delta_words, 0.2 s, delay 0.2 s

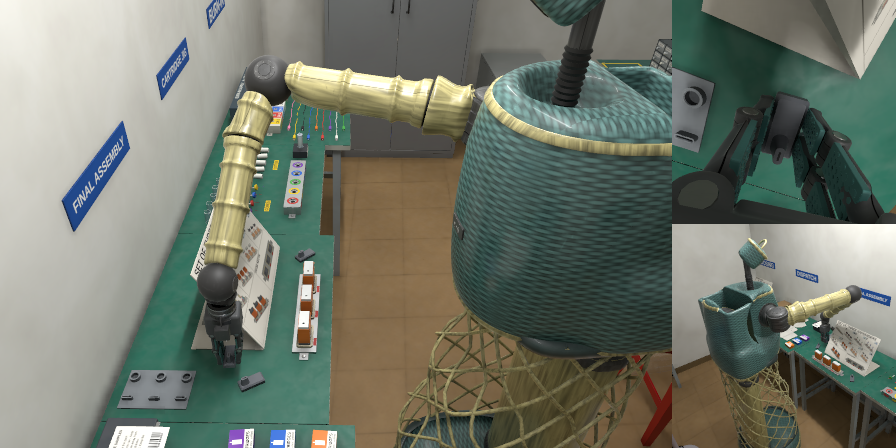R -257 1028 848, -1 100 -1, 100 1 7, 30. Base. Camera 1104, 0 60 80, 100 0 0

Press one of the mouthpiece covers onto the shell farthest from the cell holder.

R right 72 up 49 away 47 ccw 11 close 12 B500500500
